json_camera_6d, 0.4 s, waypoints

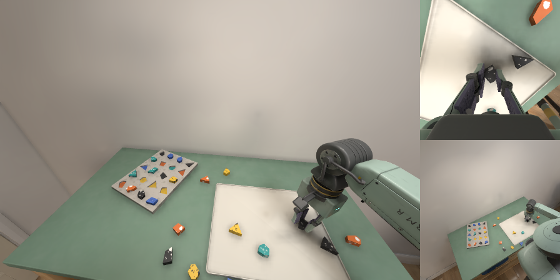R 280 241 454, 1 84 54, 40 49 -77, 22. Base. Camera 492, 0 -84 -54
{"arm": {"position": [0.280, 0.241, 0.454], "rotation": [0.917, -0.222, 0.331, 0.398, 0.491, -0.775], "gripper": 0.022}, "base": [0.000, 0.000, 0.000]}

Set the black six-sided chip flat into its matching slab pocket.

{"arm": {"position": [0.280, 0.239, 0.452], "rotation": [0.917, -0.221, 0.331, 0.398, 0.490, -0.776], "gripper": 0.016}, "base": [0.000, 0.000, 0.000]}
